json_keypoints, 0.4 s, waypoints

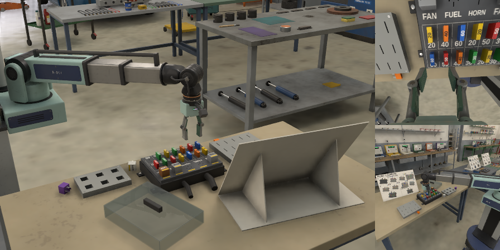R 504 -555 102, -1 0 -100, -100 4 1, 47. Base. Camera -210 -1816 812, 44 79 -42, 87 -49 -2
{"arm": {"points": [504.7, -555.2, 221.8, 537.5, -556.3, 101.6, 470.6, -553.6, 102.0]}, "base": [0.0, 0.0, 0.000]}

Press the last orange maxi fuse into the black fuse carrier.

{"arm": {"points": [661.9, -495.8, 168.4, 695.1, -497.4, 48.4, 628.3, -493.6, 48.5]}, "base": [0.1, 0.0, 0.000]}
